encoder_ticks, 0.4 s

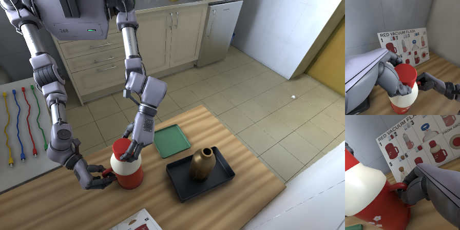R joints 49 -18 35 51 -36 4, 712 116 87, 3 91 -42, 100 -3 0, 0, tips 15 40 122, 21 48 125, 5 45 123, -12 42 57, -28 40 52. L joints 41 3 88 29 -84 26, 681 180 233, 7 -61 -79, -100 -9 -1, 58, tips 13 -11 124, 24 -84 125, 5 -83 124, -12 -43 55, -28 -40 51. Torso joints 380. Base. Camera 1031 242 776, -65 18 -74, 19 98 7
2603,1845,2442,2628,1637,2096,0,15,40,122,21,48,125,5,45,123,-12,42,57,-28,40,52,2518,2084,3054,2375,1091,2348,58,13,-11,124,24,-84,125,5,-83,124,-12,-43,55,-28,-40,51,380,0,0,2048

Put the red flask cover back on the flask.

2608,1847,2433,2636,1639,2089,0,15,36,123,21,46,125,5,45,125,-12,42,58,-28,40,53,2527,2087,3049,2381,1080,2350,43,20,-57,110,22,-60,121,5,-61,119,-12,-43,55,-28,-40,51,381,0,0,2048
